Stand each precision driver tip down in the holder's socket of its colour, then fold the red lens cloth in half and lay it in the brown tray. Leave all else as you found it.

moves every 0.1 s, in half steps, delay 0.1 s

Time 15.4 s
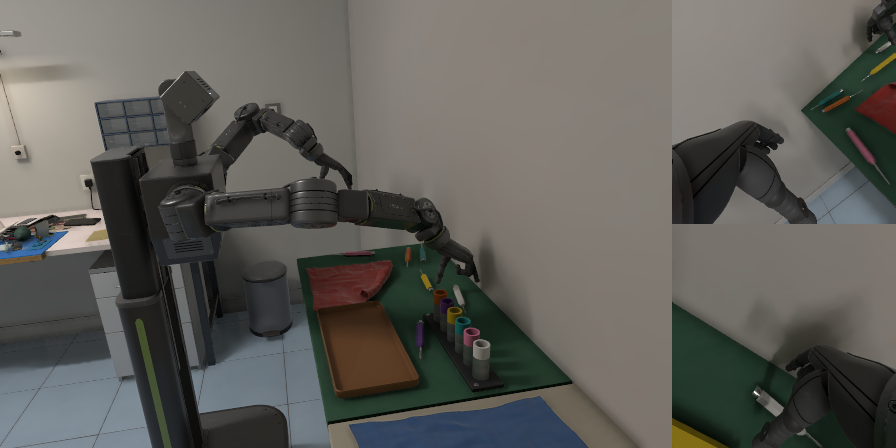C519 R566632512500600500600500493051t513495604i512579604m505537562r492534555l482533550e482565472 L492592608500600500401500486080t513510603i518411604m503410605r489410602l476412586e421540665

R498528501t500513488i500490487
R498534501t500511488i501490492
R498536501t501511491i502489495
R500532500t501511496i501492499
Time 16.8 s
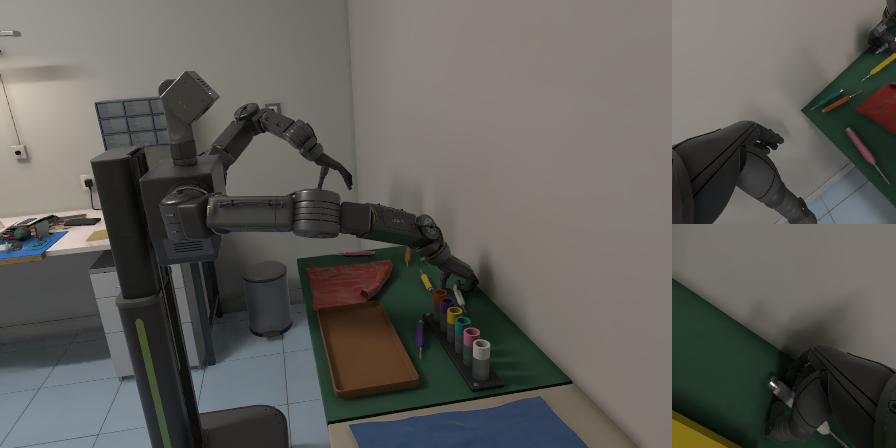C519 R566641512500600500600500493017t513519591i514559591m505537562r492534555l482533550e483570474 L492592608500600500401500486080t513510603i518411604m503410605r489410602l476412586e421540665

Rt501504500i501495500
R497500499i500495500
Rt500502500i500495500
Rt500502500i500495500
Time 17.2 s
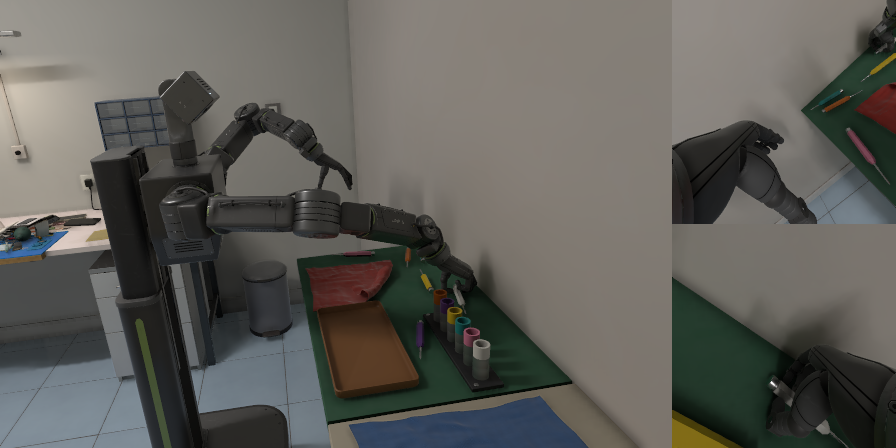C519 R566641512500600500600500493009t514523591i515553592m505537562r492534555l482533550e483571474 L492592608500600500401500486080t513510603i518411604m503410605r489410602l476412586e421540665

Rt500503500i501495500
Rt500501500i500499500
Rt500501499i500498499l500500499
Rt501504497i501495497m500500497r500500497l500500498
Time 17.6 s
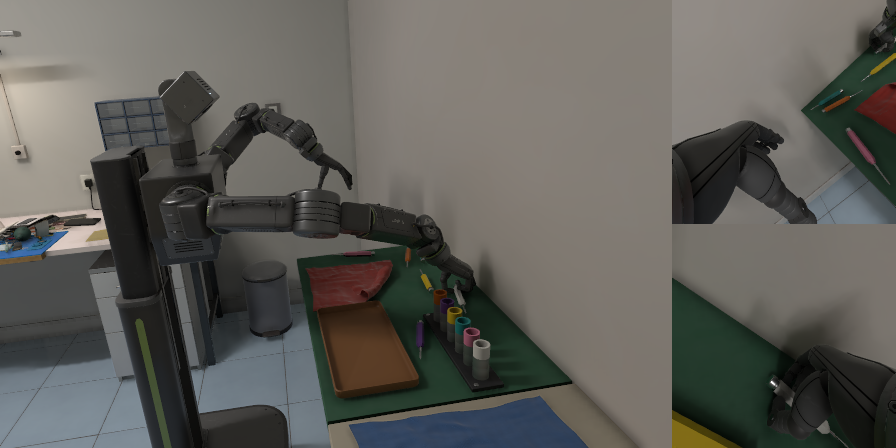C519 R566641512500600500600500493007t514524591i515551592m505537562r492534555l482533550e483571474 L492592608500600500401500486080t513510603i518411604m503410605r489410602l476412586e422540665

Rt501505497
Rt501506498i501494498l501500498
R497488499m500500497r500500498l501500498
R496472495501500497500r499500498e498480496
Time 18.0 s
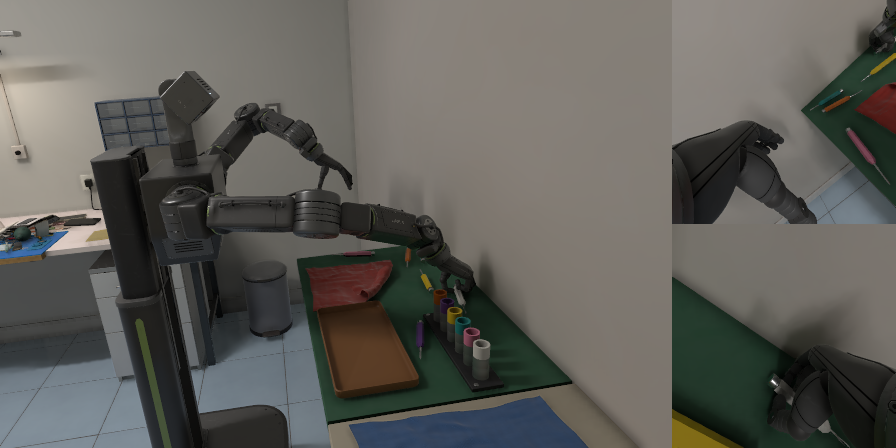C519 R566641512500600500600500493005t515525590i515549591m505537559r492534553l482533548e483570474 L492592608500600500401500486080t513510603i518411604m503410605r489410602l476412586e421540665

R493448483507502491500m500500497r499500498l500500498
R491422467518504480500m500500497r500500498l500500498
R485402443528506469500
R480392420539508458500m500500498r500501498l500500498
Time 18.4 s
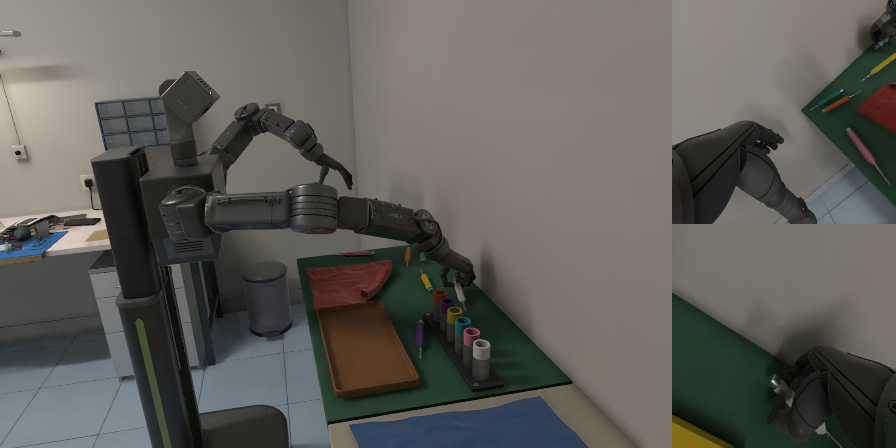C519 R566633509507600505599494492005t515525591i515549592m506537555r492534550l482533546e479564465 L492592608500600500401500486080t513510603i518411604m503410605r489410602l476412586e421540665

R475392402547506452500
R472396390555506449500
R473402381557504450500m500501499r500501498l500501499
R472410375559502454500
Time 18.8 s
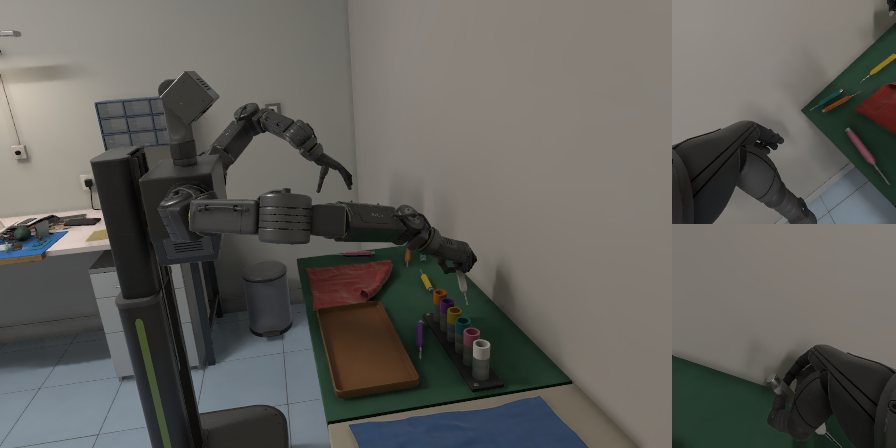C519 R563616494533590529594471483005t515525591i515549592m506537554r492535549l482533544e463566441 L492592608500600500401500486080t513510603i518411604m503410605r489410602l476412586e421540665

R472418369558500457500
R473424366559500460500
R473430362560498467500
R474434359562498472500
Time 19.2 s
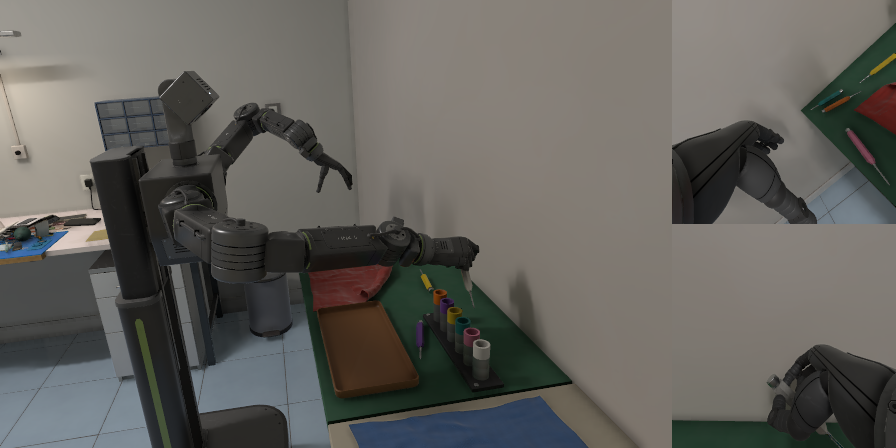C519 R560602475552566555586458470006t515525591i515549592m505538553r492536547l482534543e447573429 L492592608500600500401500486080t513510603i518411604m503410605r489410602l476412586e422540665

R474438355563496478500
R476444354565498484500
R479452355568500491500
R480462359572502501500
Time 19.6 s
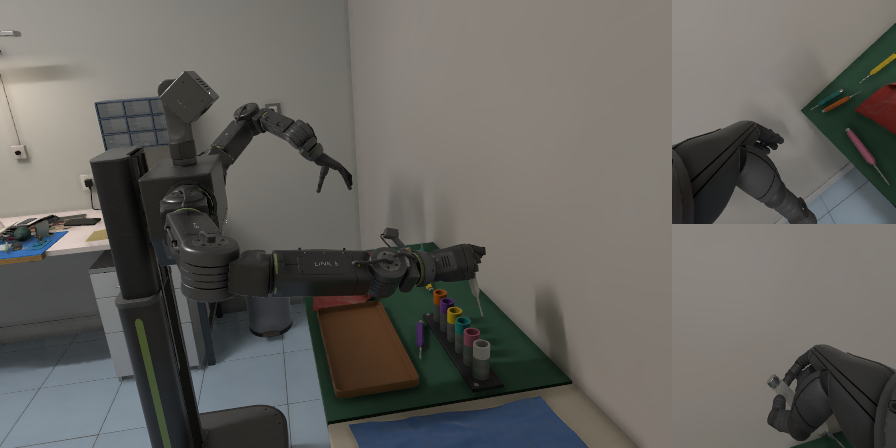C519 R556591452556536574581461457006t515525591i515549592m505538553r492536547l482534543e439575425 L492592608500600500401500486080t513510603i518411604m503410605r489410602l476412586e422540665

R487478375570506512500
R495496398567508522500
R505512433556510526500
R512524471540508523500
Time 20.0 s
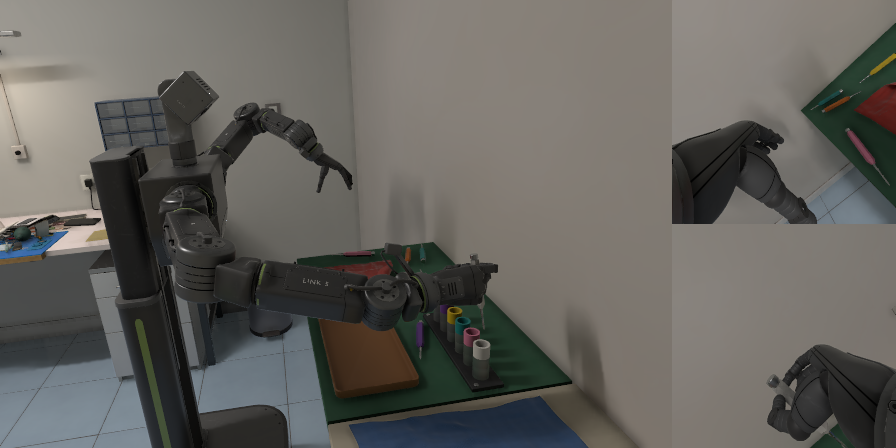C519 R555587432557509581582486444006t515525591i515549592m505538553r492536547l482534543e440575425 L492592607500600500401500486080t513510603i518411604m503410605r489410602l476412586e422540665

R511524495523508514500
R507518506
hold
R499500503
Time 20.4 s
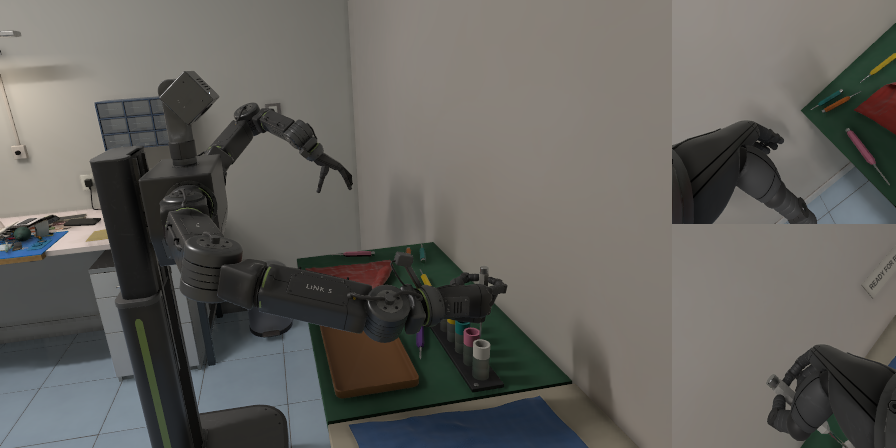C519 R557591430560503580580501440006t515525591i515549592m505538553r492536547l482534543e441575426 L492592608500600500401500486080t513510603i518411604m503410605r489410602l476412586e422540665

hold
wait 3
R497496503
R498496505
hold
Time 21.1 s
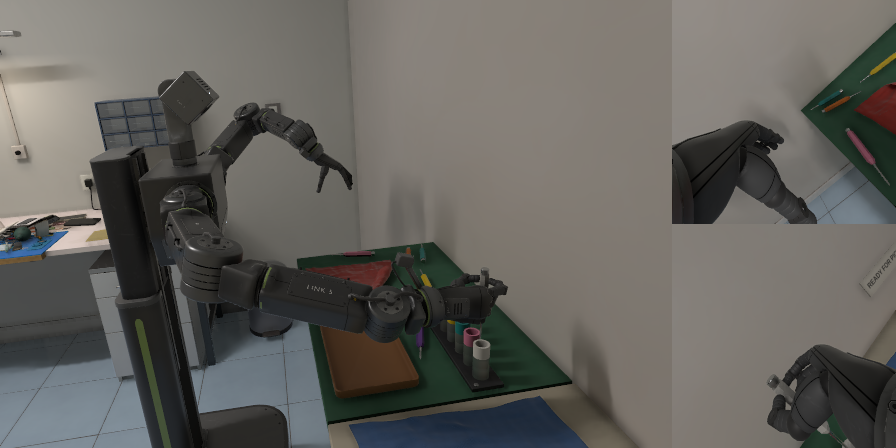C519 R557591430560503580580501440006t515525591i515549592m505538553r492536547l482534543e441575426 L492592608500600500401500486080t513510603i518411604m503410605r489410602l476412586e422540665

hold
hold
R498510501501500497500
R498524501500500496500
R498540501
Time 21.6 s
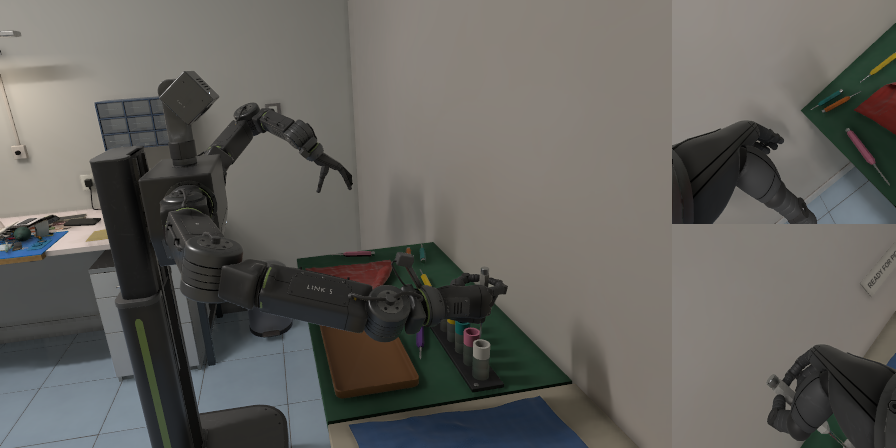C519 R557592431560502580580501440006t515525591i515549592m505538553r492536547l482534543e442576426 L492592608500600500401500486080t513510603i518411604m503410605r489410602l476412586e422540665

R498550501
R499558503499500498500
R499558503
R497552503
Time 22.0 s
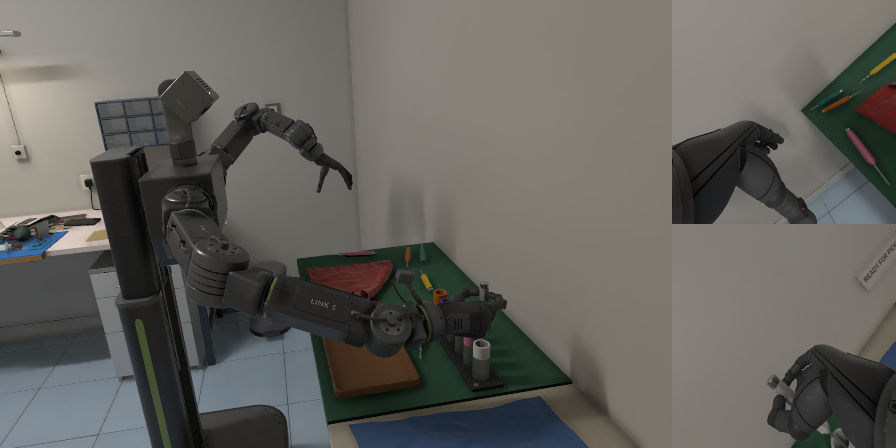C519 R557600431560501580580500440006t515525591i515549592m505538553r492536547l482534543e444580428 L492592608500600500401500486080t513510603i518411604m503410605r489410602l476412586e422540665

R496544502
R497536503
R498532501
R498520501
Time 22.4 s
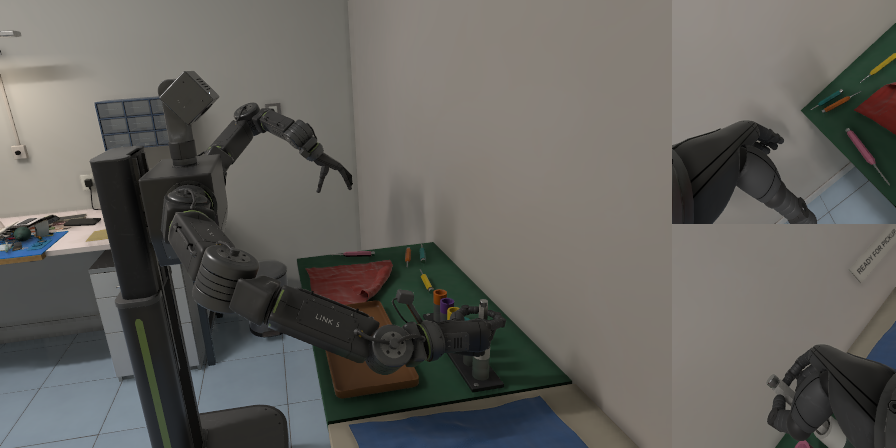C519 R557608431560501580580499440006t515525591i515549592m505538553r492536547l482534543e446583429 L492592608500600500401500486080t513510603i518411604m503410605r489410602l476412586e422540665

hold
hold
hold
hold
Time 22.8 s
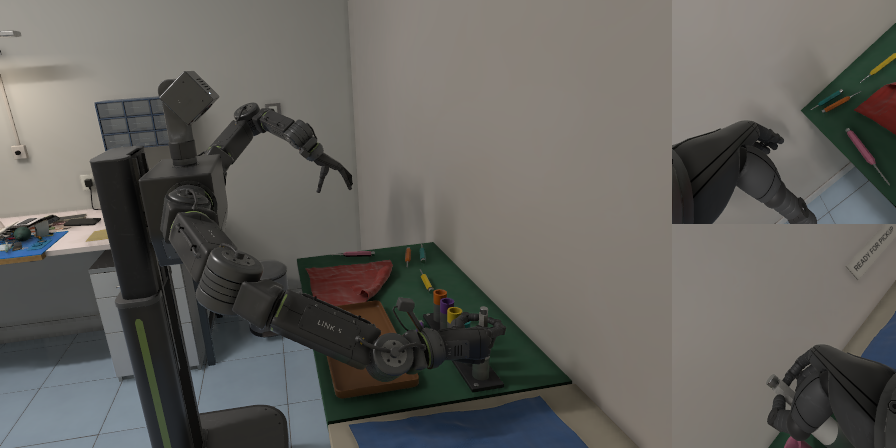C519 R557610431560501580580499440006t515525591i515549592m505538553r492536547l482534543e447583429 L492592608500600500401500486080t513510603i518411604m503410605r489410602l476412586e422540665

R497500503t500503499i501497499
R497502503t501500500i500499500
Rt500499500i500501500
R498500501t500498500i500502500
R498498501t500497499i500502499
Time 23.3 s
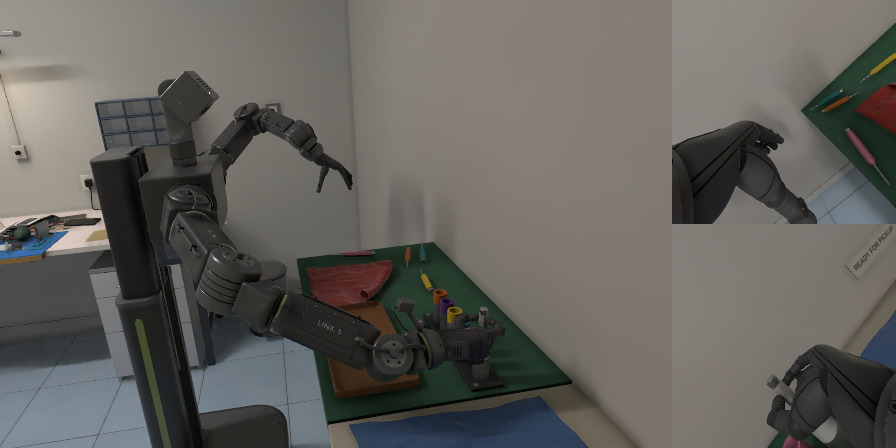C519 R557611431560501580580499440007t515524591i515550592m505538553r492536547l482534543e447583429 L492592608500600500401500486080t513510603i518411604m503410605r489410602l476412586e422540665

Rt500497500i500503500
Rt499496500i499506500m500499503r500500502l500499502
Rt499499500m500500505r500499503l500499504
R492492497t499497500i499506500m500500505r500498504
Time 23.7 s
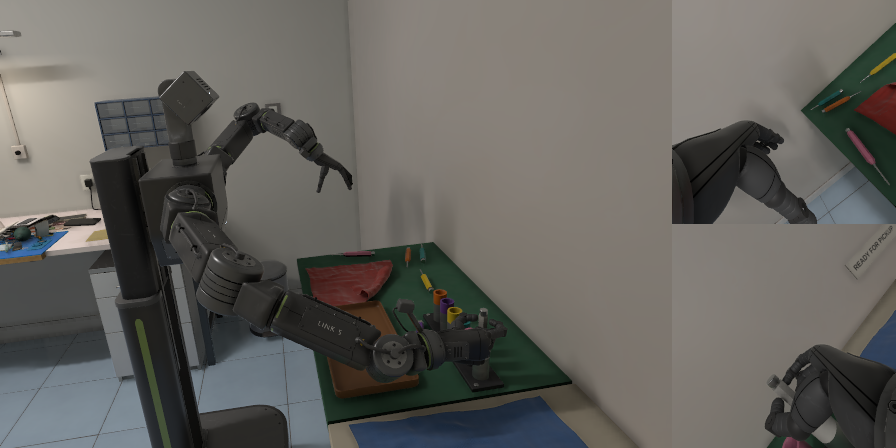C519 R557611431560501580580499440013t515520591i515555592m505537555r492535548l482534544e447583430 L492592608500600500401500486080t513510603i518411604m503410605r489410602l476412586e422540665

R481484486t499493500i499510499m500500505r500499504
R468464490495494498500m500499504r500500503
R454438510487486495500i499506500m500499503r500500503l500500501
R447420546476476488500m500500502l500500501
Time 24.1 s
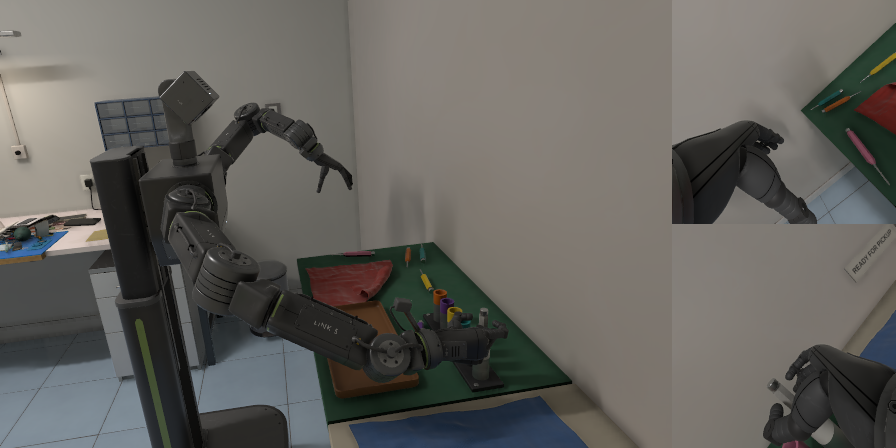C519 R555608429559502581581498441024t514514591i514565591m505537561r492534553l482533547e443581427 L492592608500600500401500486080t513510603i518411604m503410605r489410602l476412586e422540665

R446418585465466484500r500500502l500500501
R450430614457458481500l501500502
R456444633452454479500r500500501
R460458644450452478500
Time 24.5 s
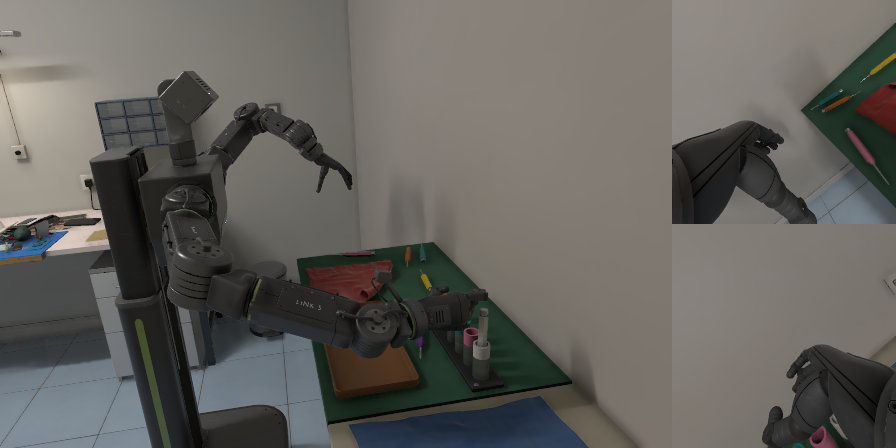C519 R546596442544514589589482458026t513513591i513566592m505537562r492534555l482533549e435576423 L492592608500600500401500486080t513510603i518411604m503410605r489410602l476412586e422540665

R462468650450452478500
R461478652450452479500
R464486653452452479500
R465492655453454481500
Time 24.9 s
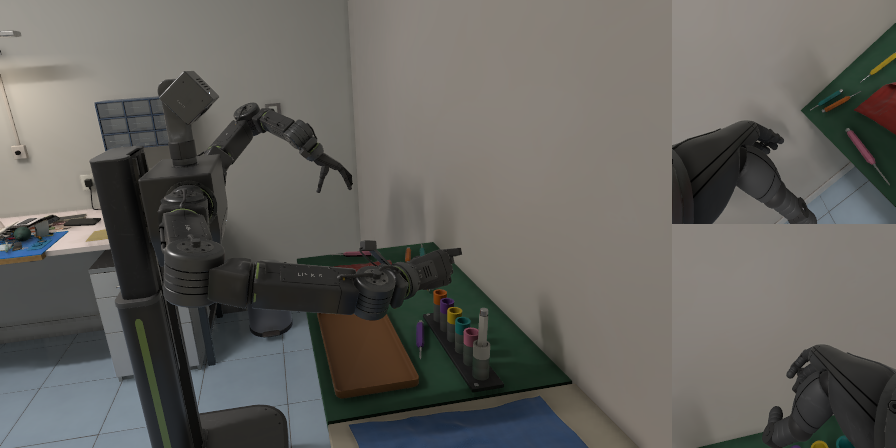C519 R540592466524535591593464490026t513513591i513566592m505537562r492534555l482533550e436575424 L492592608500600500401500486080t513510603i518411604m503410605r489410602l476412586e422540665

R465500657455456480500
R465504657455456480500
R465510657455456480500
R467514655456458482500e567474535 Le502502499
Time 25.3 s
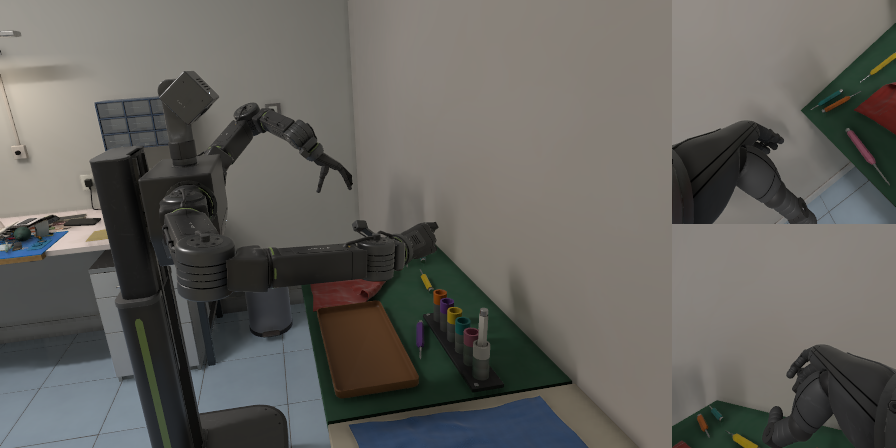C519 R534593491507556583587456523026t513513591i513566592m505537562r492534555l482533550e443573426 L492592608500600500401500486080t513510603i518411604m503410605r489410602l476412586e422540665

R467518655457458481500e574466543
R468522652457458481500e580462551
R468528652457458481500
R468532652457460481500
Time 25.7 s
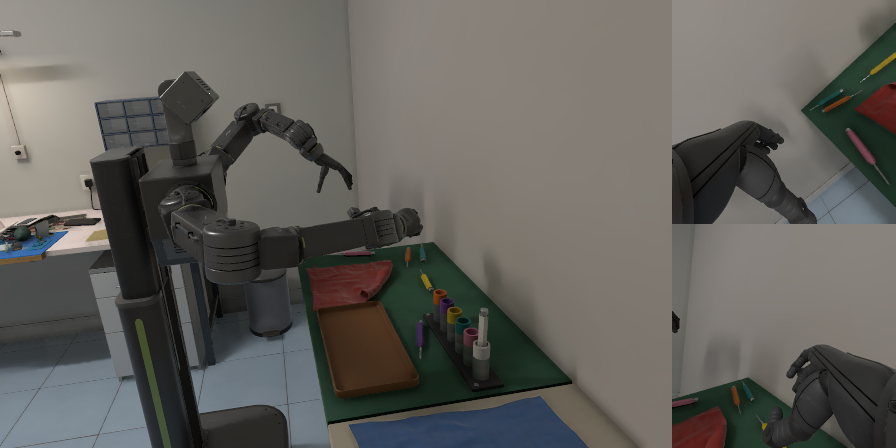C519 R529597516496574567573456553026t513513591i513566592m505537562r492534555l482533550e455568434 L492592608500600500401500486080t513510603i518411604m503410605r489410602l476412586e422540665

R467538650457460481500
R467542650457460481500
R466548648458460483500
R465554646458462483500
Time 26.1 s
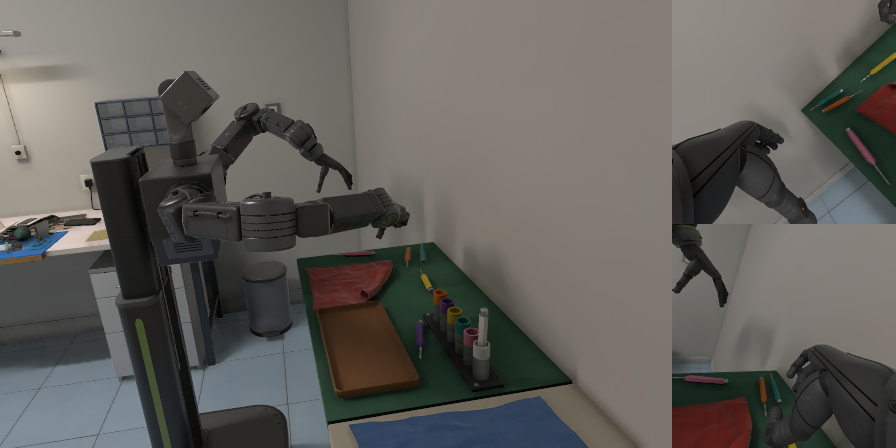C519 R524604540491589546553466577026t513513591i513566592m505537562r492534555l482533550e469560449 L492592608500600500401500486080t513510603i518411604m503410605r489410602l476412586e422540665

R466560642458462483500
R467566639460462482500
R467574635460462482500
R470582625462464481500
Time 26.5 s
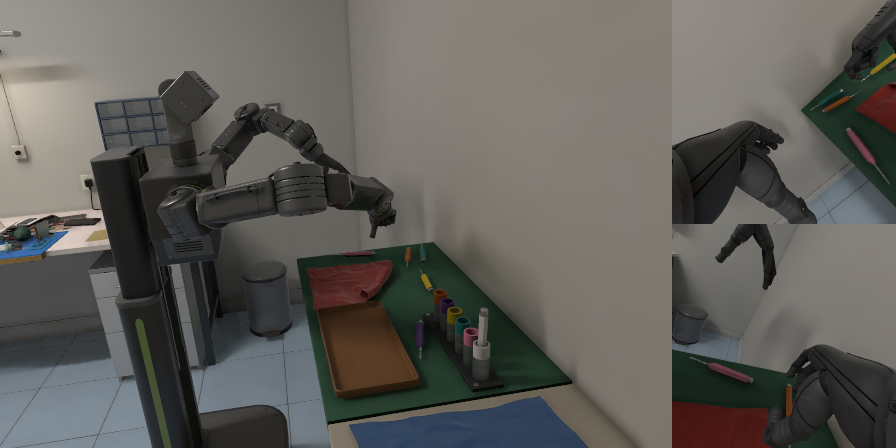C519 R519615562492597522532482593026t513513591i513566592m505537562r492534555l482533550e481553473 L492592608500600500401500486080t513510603i518411604m503410605r489410602l476412586e422540665

R471588614467468483500
R476584588475474487500
R481574560484484492500
R488552533491492495500
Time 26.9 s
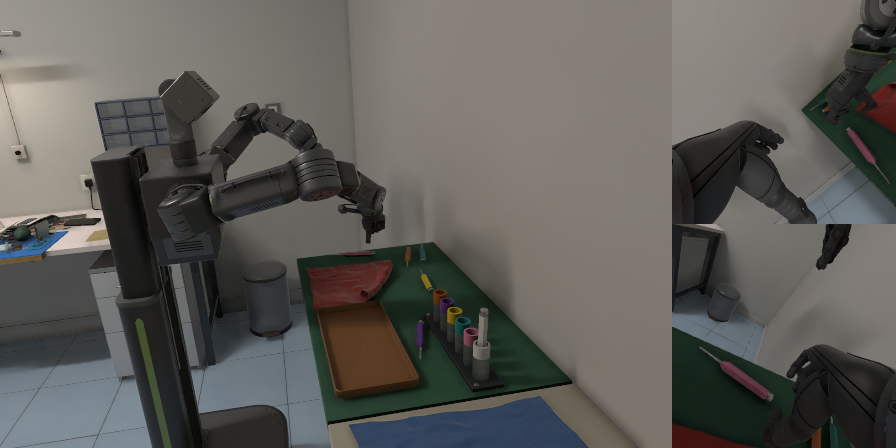C519 R515629579498600503514498599026t513513591i513566592m505537562r492534555l482533550e485556495 L492592608500600500401500486080t513510603i518411604m503410605r489410602l476412586e422540665

R493530514
hold
hold
hold
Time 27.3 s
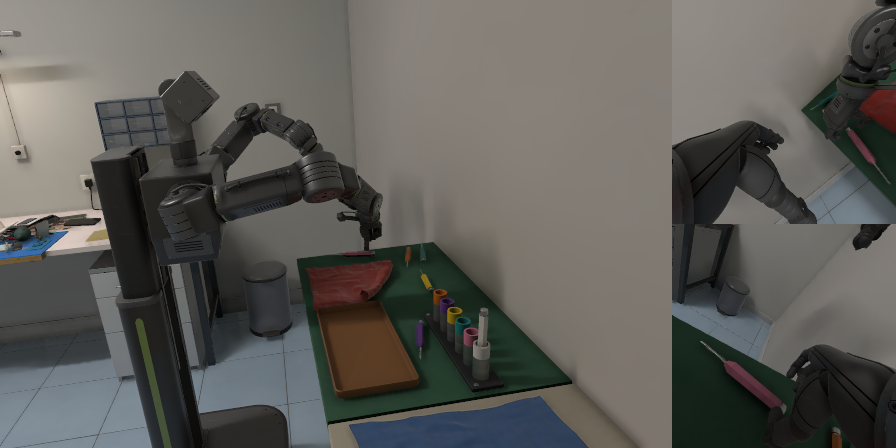C519 R514634582500600500512500599026t513513591i513566592m505537562r492534555l482533550e485558499 L492592608500600500401500486080t513510603i518411604m503410605r489410602l476412586e422540665

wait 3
R498500494
R500500494
hold
R498498496
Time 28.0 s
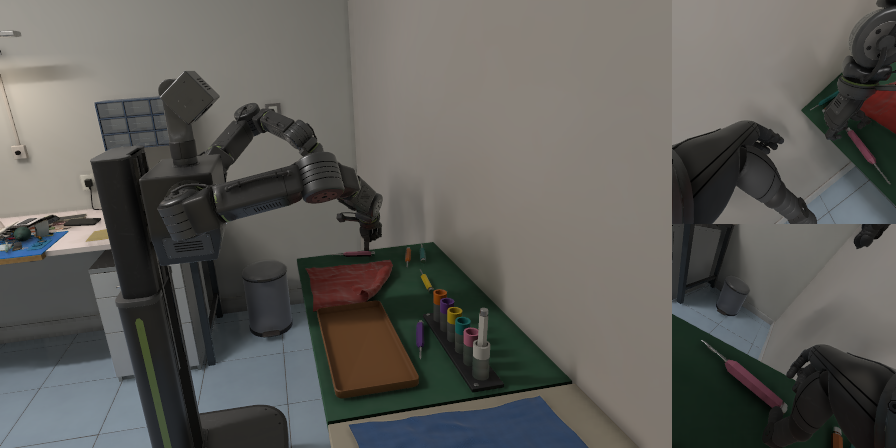C519 R514635582500600500512500599026t513513591i513566592m505537562r492534555l482533550e485558498 L492592608500600500401500486080t513510603i518411604m503410605r489410602l476412586e422540665

hold
hold
R497512499t500504500i500495500
R499526498t500505500
R499538498i500495500
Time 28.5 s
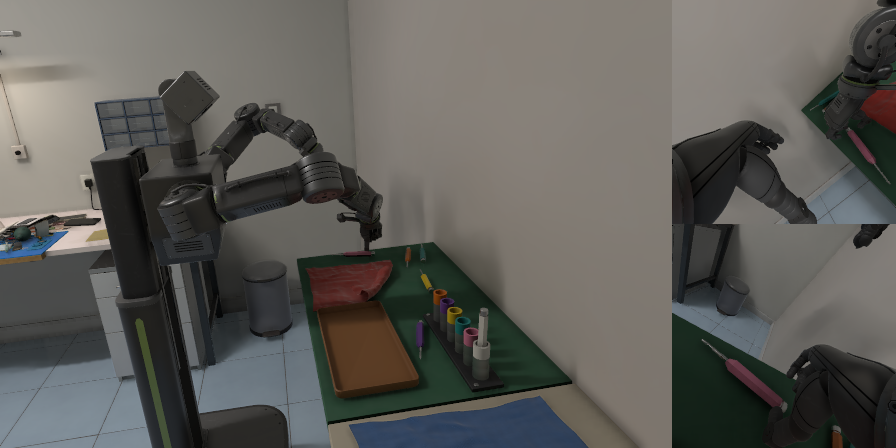C519 R514635582500600500512500599023t513515591i513564592m505537562r492534555l482533550e485559498 L492592608500600500401500486080t513510603i518411604m503410605r489410602l476412586e422540665

R499538498i500495500
R499528498i500495500
Rt501501500i501495500
Rt501503500i501495500
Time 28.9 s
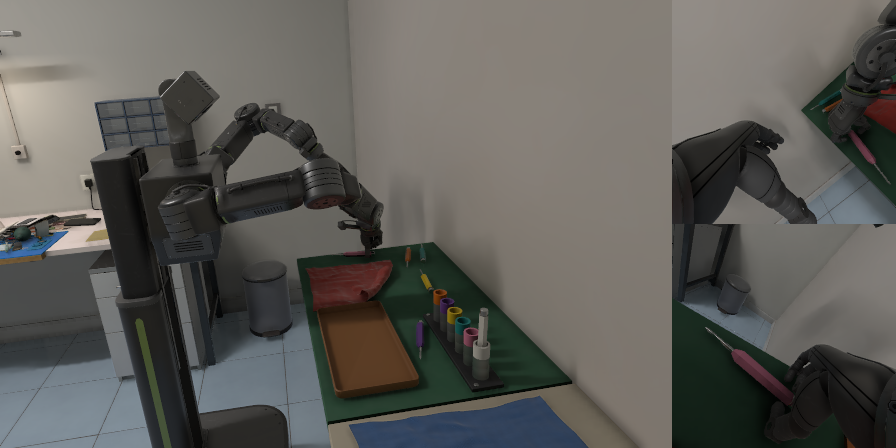C519 R514641582500600500512500599016t513518591i514558592m505537562r492534555l482533550e486562499 L492592608500600500401500486080t513510603i518411604m503410605r489410602l476412586e422540665

Rt501504500i501495500
Rt500504500i500495500
Rt500504500i500495500
Rt500503500i500495500
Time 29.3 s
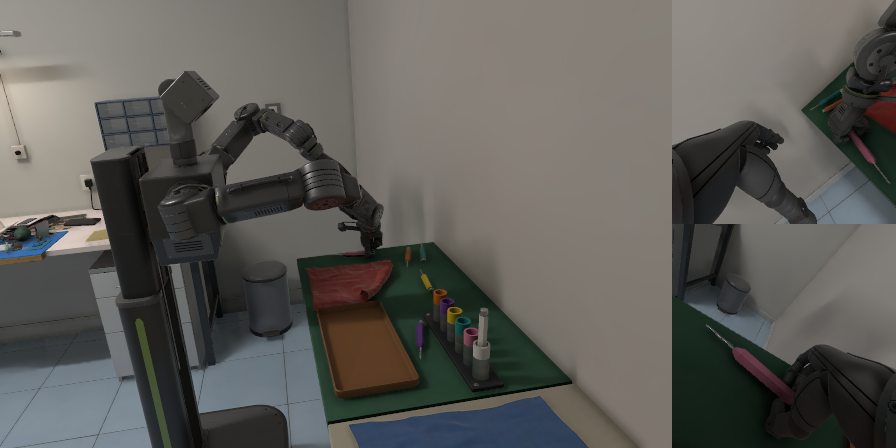C519 R514641582500600500512500599010t514522591i515552592m506537562r492534555l482533550e486562499 L492592608500600500401500486080t513510603i518411604m503410605r489410602l476412586e422540665

Rt500503500i500495500
Rt500499500i500499500
Rt500502498i500498498m500500499r500500499
Rt501505497i501495497m500500497r500500497l500500498
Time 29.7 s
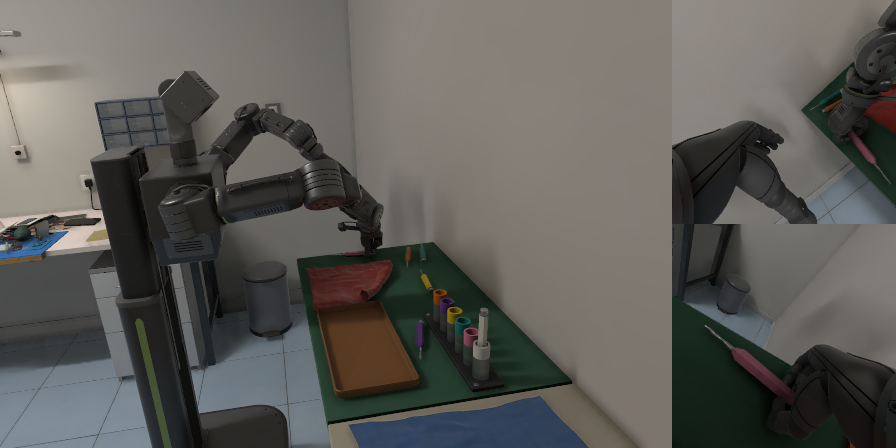C519 R514641582500600500512500599008t514523591i515550592m506537562r492534555l482533550e486562499 L492592608500600500401500486080t513510603i518411604m503410605r489410602l476412586e422540665

hold
Rt501505498i501494498m500500497e501514493
R497498499t500505499m500500497r500500498l501500498e504538479
Rr500500498e506562467
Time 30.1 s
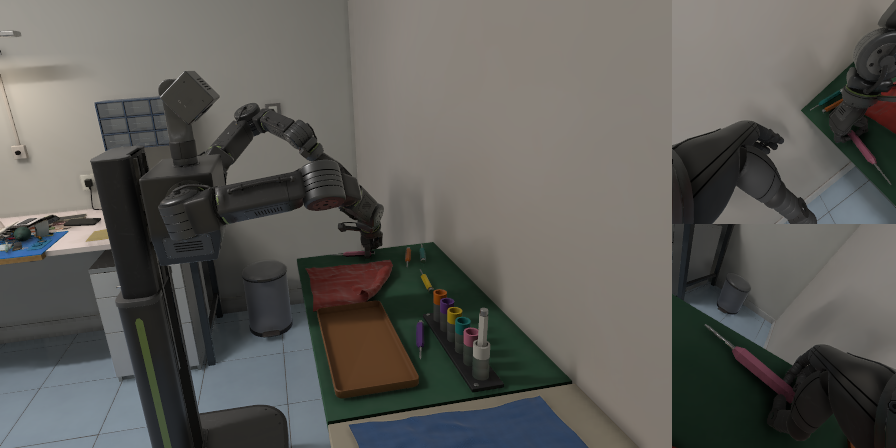C519 R514642582500600500512500599005t515525590i515549591m506537559r492534552l482533548e486564498 L492592608500600500401500486080t513510603i518411604m503410605r489410602l476412586e422541665

Rm500500497r500500498l500500498e504578464 Le504496498
Rr500500498l500500498e500590463
Re496594469
Rm500500498r500500498l500500498e491602478
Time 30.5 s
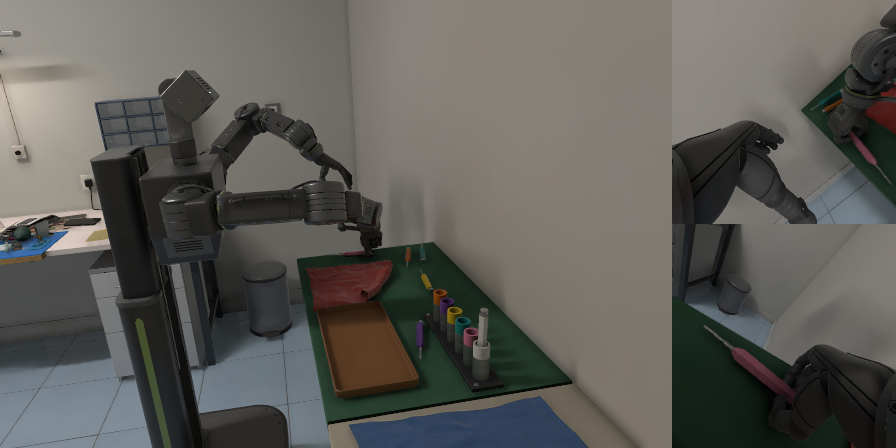C519 R514641582500600500512500599005t514525590i515549591m506537555r492534550l482533545e487577493 L492592608500600500401500486080t513510603i518411604m503410605r489410602l476412586e421540665

Re485604485
Re480606493
R500492494m500501498r499501499l500501499e480588498
R500478489499500498500e486552497
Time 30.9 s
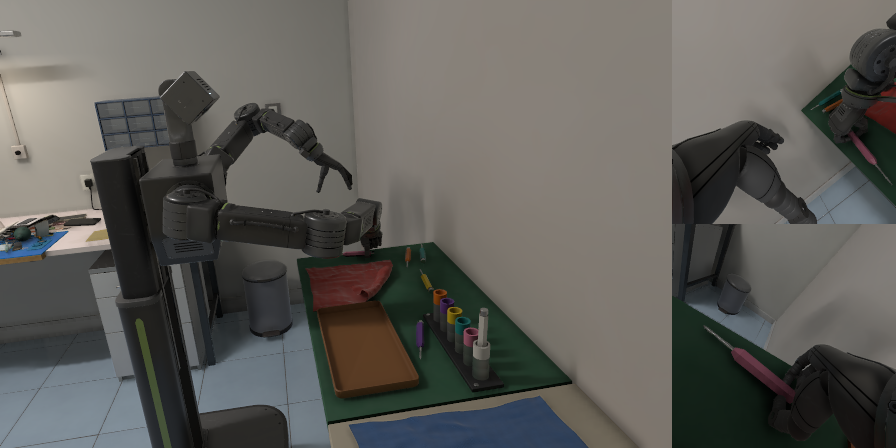C519 R514641582500600500512500599005t514525590i515549591m506537554r492534548l482533544e484593491 L492592608500600500401500486080t513510603i518411604m503410605r489410602l476412586e421540665

R503458477500496494500
R509438453498488486500
R514424425495482478500r500501499l500501499
R518418397494478470500
